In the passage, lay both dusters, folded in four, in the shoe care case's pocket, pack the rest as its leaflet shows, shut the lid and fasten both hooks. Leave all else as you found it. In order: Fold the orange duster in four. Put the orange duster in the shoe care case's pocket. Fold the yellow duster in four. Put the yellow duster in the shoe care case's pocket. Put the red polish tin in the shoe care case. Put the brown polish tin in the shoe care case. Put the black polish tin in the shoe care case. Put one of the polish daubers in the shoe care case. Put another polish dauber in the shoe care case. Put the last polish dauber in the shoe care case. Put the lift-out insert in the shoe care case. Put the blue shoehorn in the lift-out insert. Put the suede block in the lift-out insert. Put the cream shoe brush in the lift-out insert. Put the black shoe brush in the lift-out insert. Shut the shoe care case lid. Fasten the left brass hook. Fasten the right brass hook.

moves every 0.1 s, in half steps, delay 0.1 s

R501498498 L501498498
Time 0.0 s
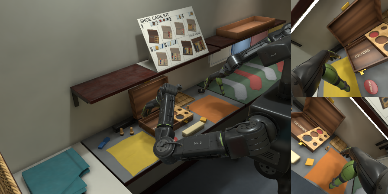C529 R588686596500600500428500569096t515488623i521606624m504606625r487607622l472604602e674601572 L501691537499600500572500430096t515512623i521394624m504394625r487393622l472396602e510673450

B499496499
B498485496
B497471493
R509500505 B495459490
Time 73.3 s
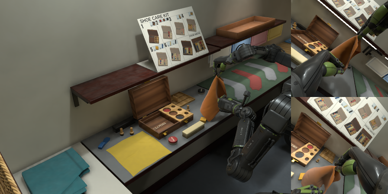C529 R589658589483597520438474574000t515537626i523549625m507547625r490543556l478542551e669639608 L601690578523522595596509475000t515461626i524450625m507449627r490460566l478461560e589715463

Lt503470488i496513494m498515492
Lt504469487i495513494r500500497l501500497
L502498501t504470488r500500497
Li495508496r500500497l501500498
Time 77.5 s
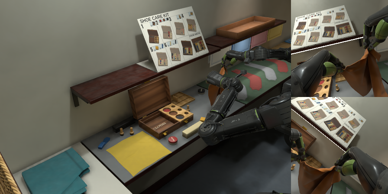C529 R607657620456582537438443554000t515537626i523549625m507547625r490543556l478542551e712649621 L584670595493571570561559447000t514457625i526453625m506451626r490457556l478458551e561684492

R503500512503498505500 L486470514488504524500
R501500511505498504500 L485470516487504523500
R500500510505496504500 L488470516487504523500
R501502511503498505500 L487470513487504523500
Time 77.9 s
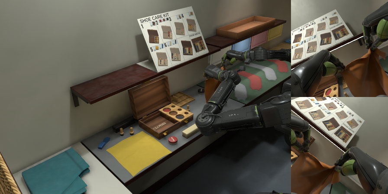C529 R607658623453579538439439550000t515537626i523549625m507547625r490543556l478542551e715650620 L580664598481575564548563440000t515457625i526453625m506451626r490457556l478458551e558675497

R501500511503498505500 L487474513489504520500
R499498507 L491480508492502514500
R500498503503498502500 L495486503494500511500
R500498500 L497492500498500506500
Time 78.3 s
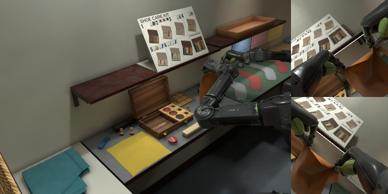C529 R607658626450577539439437548000t515537626i523549625m507547625r490543556l478542551e717652620 L577659601472577558538564433000t515456625i526453625m506451626r490457556l478458551e557668500

R501498498
hold
hold
hold
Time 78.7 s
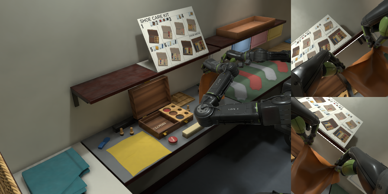C529 R607658626449576540440436547000t515537626i523549625m507547625r490543556l478542551e718652620 L577658601470577557536564432000t515456625i526453625m506451626r490457556l478458551e557667501

hold
R500498497
R498498496 L500496497
hold
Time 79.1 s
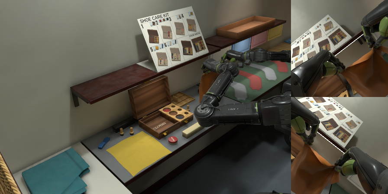C529 R607658626449576539440436547000t515537626i523549625m507547625r490543556l478542551e718652620 L577658601470577557536564432000t515456625i526453625m506451626r490457556l478458551e557667501

hold
hold
hold
hold
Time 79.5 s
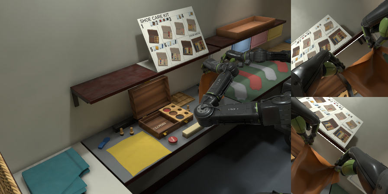C529 R606658626449577539440436547000t515537626i523549625m507547625r490543556l478542551e717652620 L577658601470577557536564432000t515456625i526453625m506451626r490457556l478458551e557667501

hold
hold
hold
hold
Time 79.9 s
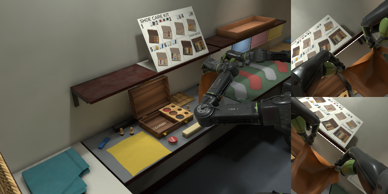C529 R606658626449577539440436547000t515537626i523549625m507547625r490543556l478542551e717652620 L577658601470577557536564432000t515456625i526453625m506451626r490457556l478458551e557667501

hold
hold
hold
hold
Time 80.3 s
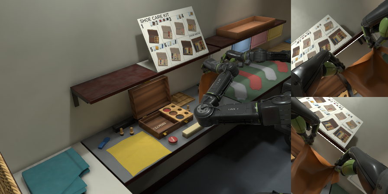C529 R606658626449577539440436547000t515537626i523549625m507547625r490543556l478542551e717652620 L577658601470577557536564432000t515456625i526453625m506451626r490457556l478458551e557667501

hold
hold
hold
hold
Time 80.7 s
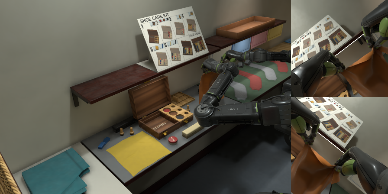C529 R606658626449576539440436547000t515537626i523549625m507547625r490543556l478542551e717652620 L577658601470577557536564432000t515456625i526453625m506451626r490457556l478458551e557667501

hold
hold
hold
hold
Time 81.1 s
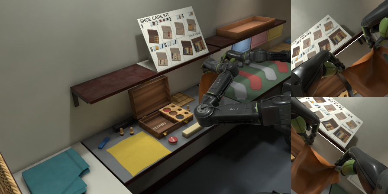C529 R606658626449576539440436547000t515537626i523549625m507547625r490543556l478542551e717652620 L577658601470577557536564432000t515456625i526453625m506451626r490457556l478458551e557667501

hold
hold
hold
hold
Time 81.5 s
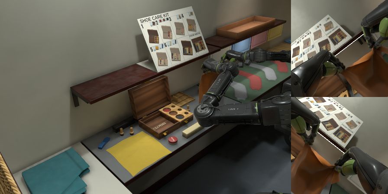C529 R606658626449576539440436547000t515537626i523549625m507547625r490543556l478542551e717652620 L577658601470577557536564432000t515456625i526453625m506451626r490457556l478458551e557667501

hold
hold
hold
hold
